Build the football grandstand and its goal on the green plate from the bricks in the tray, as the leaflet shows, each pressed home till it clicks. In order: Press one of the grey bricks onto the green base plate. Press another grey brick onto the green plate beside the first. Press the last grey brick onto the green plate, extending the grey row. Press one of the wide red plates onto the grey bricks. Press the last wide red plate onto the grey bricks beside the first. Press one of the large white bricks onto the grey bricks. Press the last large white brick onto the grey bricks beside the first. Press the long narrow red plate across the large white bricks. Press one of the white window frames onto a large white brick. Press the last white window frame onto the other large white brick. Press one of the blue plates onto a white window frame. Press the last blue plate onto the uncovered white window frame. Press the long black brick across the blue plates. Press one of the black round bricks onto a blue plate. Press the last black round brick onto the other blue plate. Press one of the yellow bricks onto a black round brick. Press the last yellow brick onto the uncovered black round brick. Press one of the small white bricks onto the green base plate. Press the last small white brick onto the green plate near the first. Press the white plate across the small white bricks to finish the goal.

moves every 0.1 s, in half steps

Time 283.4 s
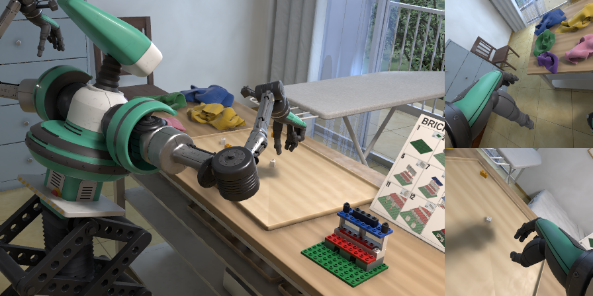C523 R555654612501600500570499572031t515524625i523570626m506570625r490540566l478539560e518629515 L358611703500600500465500406096t515512623i521394624m504394625r487393622l472396602e312630649

R497508610502494499500e560478582
R499508610502496499500
R501512609500496500500
R504512610500496500500
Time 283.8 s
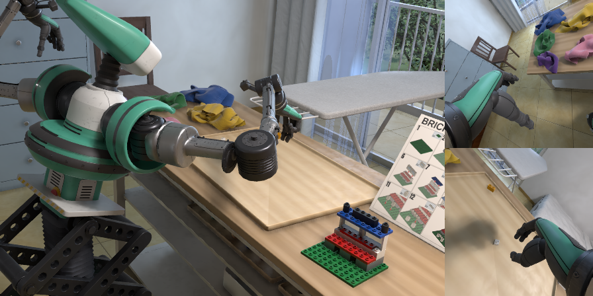C523 R555656635501600500567500574031t515524625i523570626m506570625r490540566l478539560e529625534 L358611703500600500465500406096t515512623i521394624m504394625r487393622l472396602e311630649

R506512609502496499500
R507512607502496499500e522490596
R507512607502496499500e515490599
R508512609502496499500e508494598
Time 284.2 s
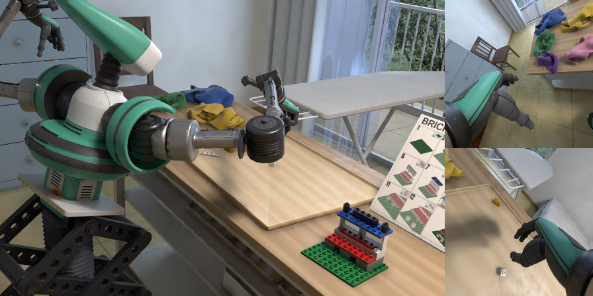C523 R556659658500600500565500576031t515524625i523570626m506570625r490540566l478539560e535624555 L358611703500600500465500406096t515512623i521394624m504394625r487393622l472396602e311630649

R508516609502494499500e501498603
R508516609
R505518607502496499500
R504520606502496499500
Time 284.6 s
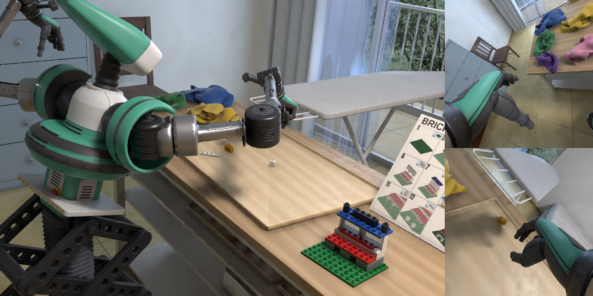C523 R557662681499600500562501579031t515524625i523570626m506570625r490540566l478539560e534624577 L358611703500600500465500406096t515512623i521394624m504394625r487393622l472396602e311630649

R503522602502496499500
R503524591502496499500
R501524575502496499500
R501522553
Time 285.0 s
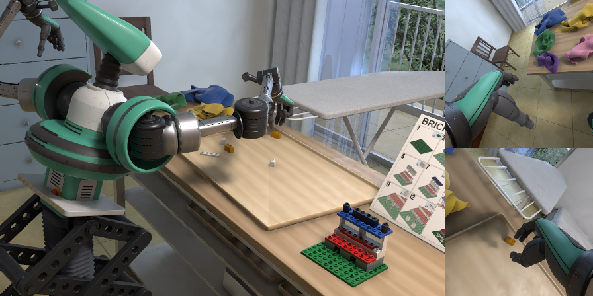C523 R557667700499600500559501580031t515524625i523570626m506570625r490540566l478539560e526626597 L358611703500600500465500406096t515512623i521394624m504394625r487393622l472396602e311630649

R501518532
R503512514501500497500
R503506503
hold
